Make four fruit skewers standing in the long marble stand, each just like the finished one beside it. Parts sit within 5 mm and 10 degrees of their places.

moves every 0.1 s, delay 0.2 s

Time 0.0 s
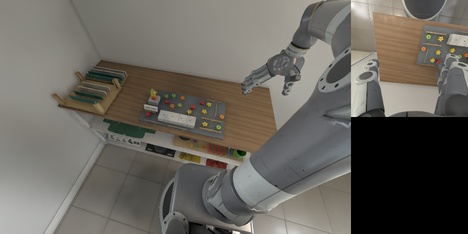C556 R604607363500600500402500518152t500408676i530590678m500590678r470590678e557521278 E510557

hold
B495500500
B483500500
B467500500
B455500500
B448500500
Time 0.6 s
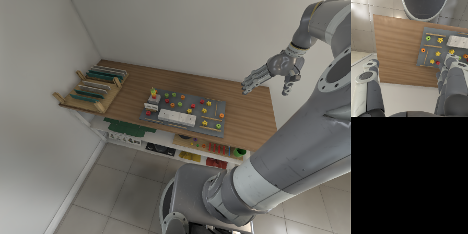C556 R604607363500600500402500518152t500408676i530590678m500590678r470590678e557521277 E510557

B448500500
B455500500
B467500500
B482500500
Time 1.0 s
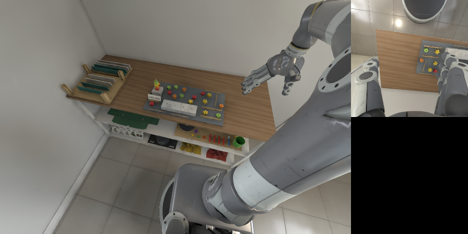C555 R604606363500600500402500518152t500408676i530590678m500590678r470590678e557521278 E510557

B495500503
B501500513
B501500527
B500500540
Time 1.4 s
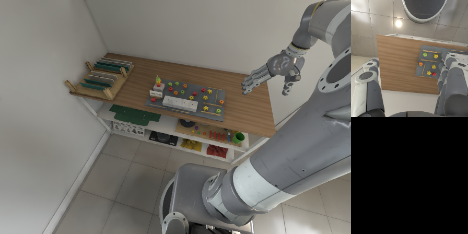C556 R604607363500600500402500518152t500408676i530590678m500590678r470590678e556521277 E510557

R498499500 B500500551
B500500560
B500500567
B500500572
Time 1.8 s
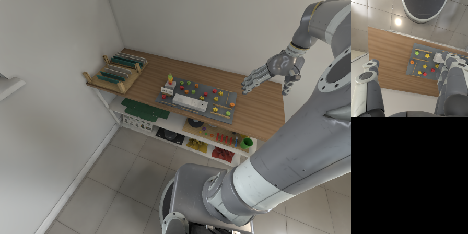C556 R604607363500600500402500518152t500408676i530590678m500590678r470590678e557521277 E510557

R499500500 B500500574
B500500574
B500500572
B500500567
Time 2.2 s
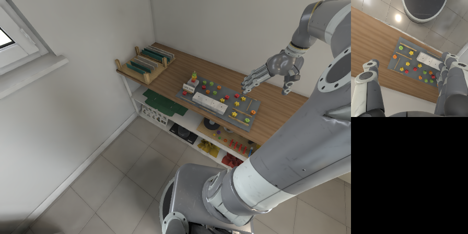C556 R604607363500600500402500518152t500408676i530590678m500590678r470590678e557521278 E510557

B500500559
B500500550
R501500499 B500500539
B500500527
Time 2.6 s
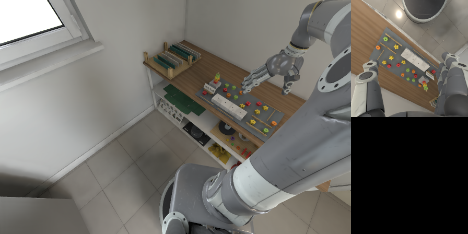C556 R604607363500600500402500518152t500408676i530590678m500590678r470590678e557521278 E510557

B500500514
R502500500 B505500502
B516500494
B531500489
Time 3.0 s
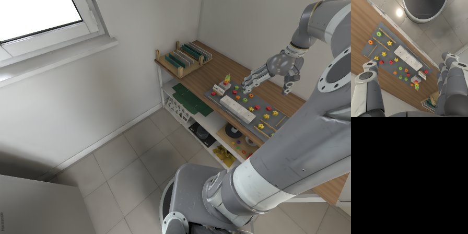C555 R604607363500600500402500518152t500408676i530590678m500590678r470590678e557521278 E510557

B544499485
B553499483
B556499483
R500500500 B554499484
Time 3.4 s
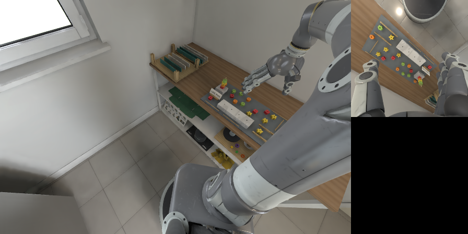C555 R604607363500600500402500518152t500408676i530590678m500590678r470590678e556521275 E510557

B548499485
B538500489
B524500493
B510500496
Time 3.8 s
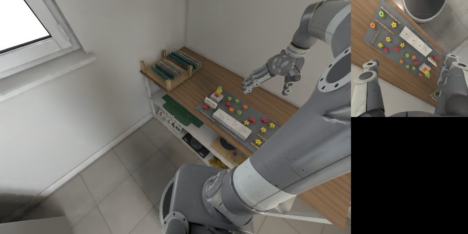C556 R604607363500600500402500518152t500408676i530590678m500590678r470590678e557521277 E510557

hold
hold
hold
hold
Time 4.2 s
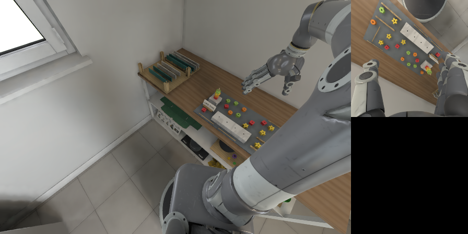C555 R604607363500600500402500518152t500408676i530590678m500590678r470590678e557521278 E510557

hold
hold
E490498
E465494
E432488
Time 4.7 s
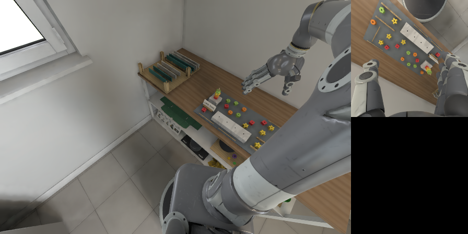C556 R604607363500600500402500518152t500408676i530590678m500590678r470590678e557521278 E510557

E401482
E382479
E381479
E397482
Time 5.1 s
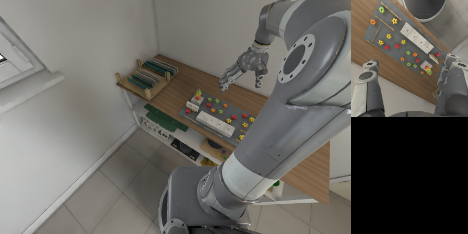C552 R561608388500600500401500488152t500408676i530590678m500590678r470590678e541522292 E493554

E429487
hold
hold
hold
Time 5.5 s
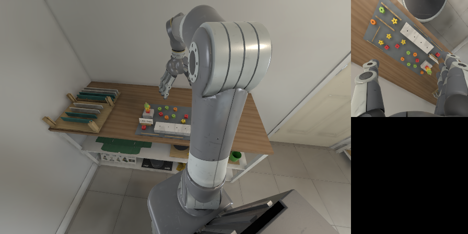C548 R493609399500600500414500449152t500408676i530590678m500590678r470590678e514523304 E469549

hold
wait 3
Ri500503499r500503499
Ri500513494r500513494
Ri500520490r500520490
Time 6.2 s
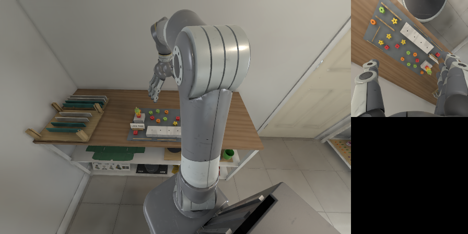C548 R488609399500600500416500446152t500408676i530591678m500590678r470591678e512523304 E467549

Ri500528482r500528482
Ri500522485r500522485
Ri500515489r500515489
Ri500508494r500508494
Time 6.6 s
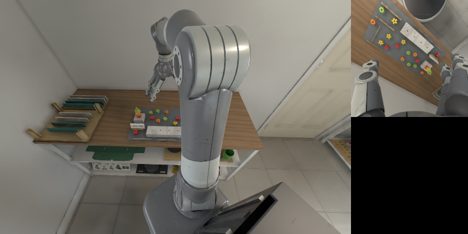C548 R488609399500600500416500446152t500407676i530617663m500590678r470617663e512523304 E467549

hold
Rt500501500m500499500
R507505501500501500500t500509500m500491500
R517512504500504500500t500512500m500488500
R529519507500506500500t500511500m500489500
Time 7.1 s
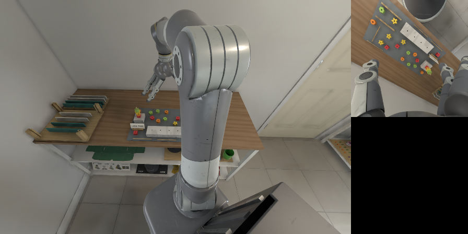C548 R489610399500600500415500447152t500410676i530625657m500588679r470625657e512523304 E467549

R537525509500508500500t500509499m500490499
R541529510500509500500t500508499m500489499
R543530511500509500500t500507500m500489500
R544529511500509500500t500507500m500488500
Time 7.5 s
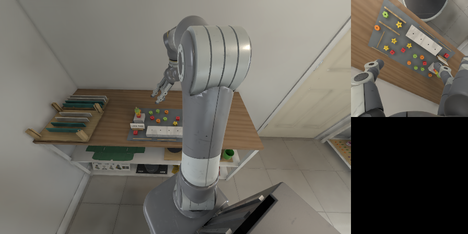C548 R502618402500600500411500455129t500421676i530625657m500574678r470625657e513524307 E467549

R544529510501510500500t500507500m500487500
R544530510501510500500t500507500m500488500
R543530510500509500500t500508500m500488500
R541528510500508500500t500508499m500488498
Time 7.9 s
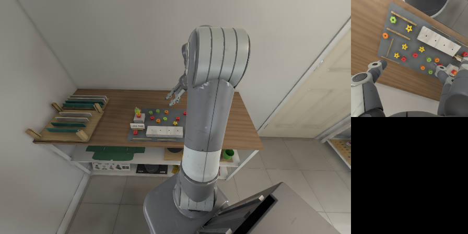C548 R524633407500600500404500470104t500430676i530625657m500558678r470625657e518527316 E467549

R538525509501508499500t500509500m500488494
R532521507501507499500t500510500m500488489
R524516506501505500500t500510500m500487484
R515510504501503500500t500510500m500489488
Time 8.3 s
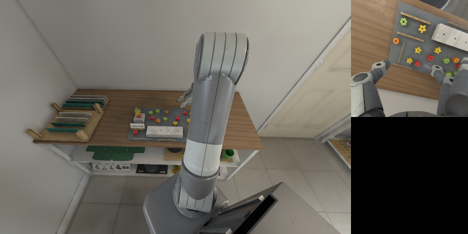C548 R540645411500600499402500482080t500439676i530625657m500542672r470625657e523531324 E467549

Rt500510499m500490493
R500500500t500511493m500490498
R499500500500500499500t500512488m500488499
R500500500t500512484m500494499
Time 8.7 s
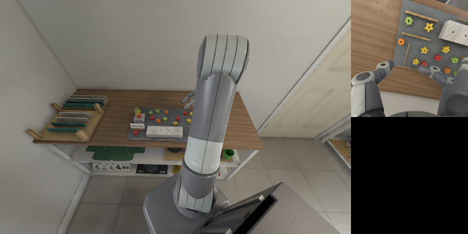C548 R544647412500600500401500485055t500451675i530625657m500529661r470625657e525533326 E467549

Rt500512487m500495500
Rt500510492m500497500
Rt500507497
Rt500506500
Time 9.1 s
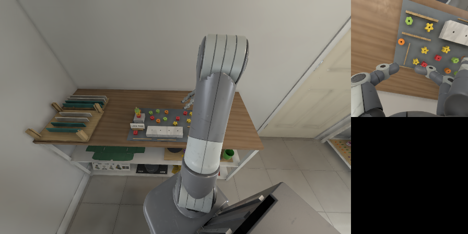C548 R544647412500600500401500485033t500465659i530625657m500522660r470625657e525533326 E467549

Rt500505501
Rt500507500
Rt500506500
Rt500505500
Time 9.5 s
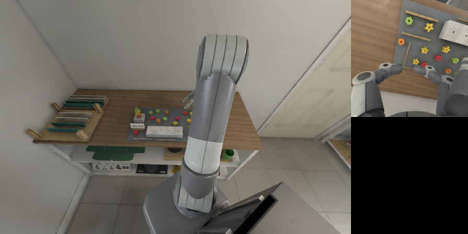C548 R544647412500600500401500485024t500473658i530625657m500519660r470625657e525533326 E467549

R501504500t500500499m500498499
R502511500t500503498i500497503m500493497r500497503
R503522499t500500499i500499500m500499500r500499500
R503533499t500504499i500498502m500495498r500498502
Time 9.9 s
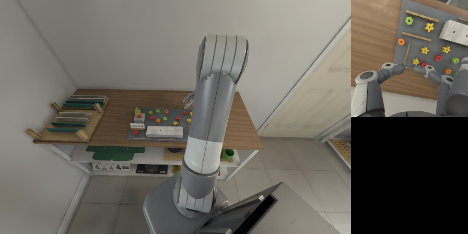C548 R544649412500600500401500485018t500476657i530625657m500518659r470625657e525533327 E467549

R502541500t500501501i500502498m500504502r500502498
R501544500
R501543500
R500538500i500502498r500502498
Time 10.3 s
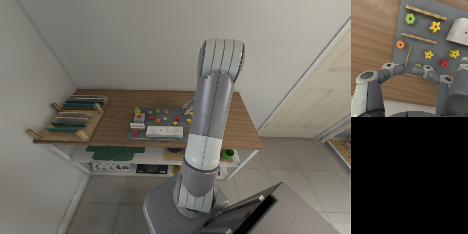C548 R545666411500600499401500485016t500478657i530624658m500517659r470624658e527538334 E467549

R500531499
R500522499
R500513500
hold
